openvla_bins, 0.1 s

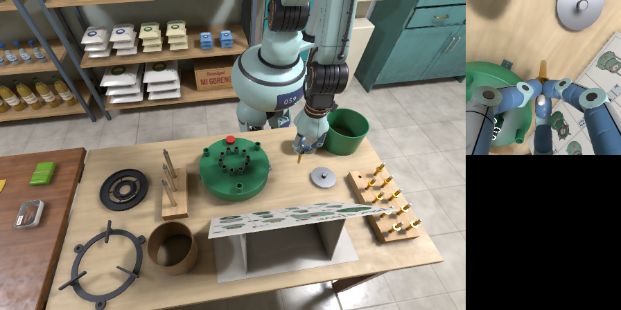R 219 -24 753, 2 61 79, 15 78 -60, 3, tips 0 -10 145, 6 3 145, -10 6 146. Base. Camera 766, -1 -61 -80

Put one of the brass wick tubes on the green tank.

109 126 127 128 128 128 2 128 128 128 128 128 128 128 128 128 128 128 128
